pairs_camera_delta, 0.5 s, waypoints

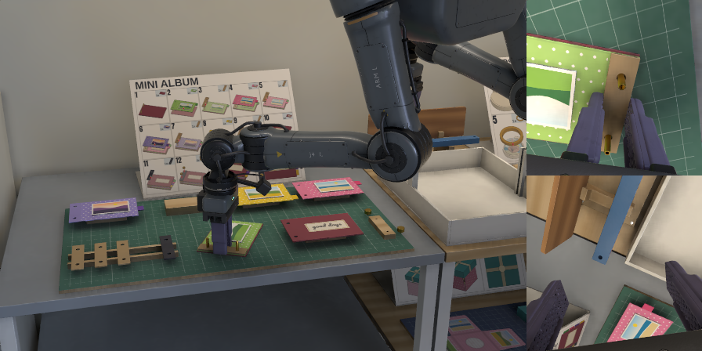R 331 -179 1799, -12 87 48, 70 42 -58, 94. L -84 143 1457, 1 93 37, -23 36 -90, 23. Base. Camera 702, -1 -93 -37

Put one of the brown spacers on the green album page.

L: position x=+0 y=+0 z=+0 rotation rx=+0.1 ry=-0.1 rz=+0.0 grip=+12 | base forward=+0 left=+0 turn_left=+0.0
